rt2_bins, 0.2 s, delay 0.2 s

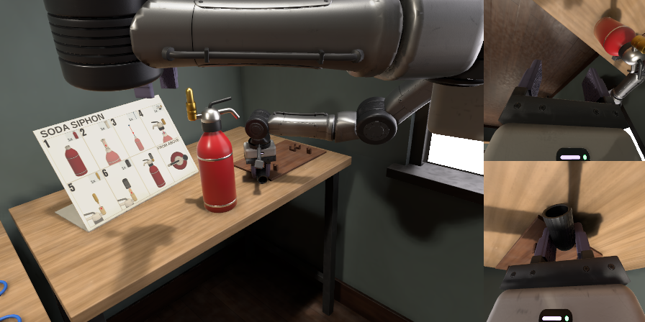R 622 -77 24, 12 -10 -99, 65 76 1, 33. L 539 308 388, 0 0 -100, 32 -95 0, 70. Base. Camera -56 693 518, 64 -65 -40, -73 -67 -8

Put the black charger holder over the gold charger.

0 128 129 146 127 124 130 193 128 128 128 128 128 128 64 128 128 128
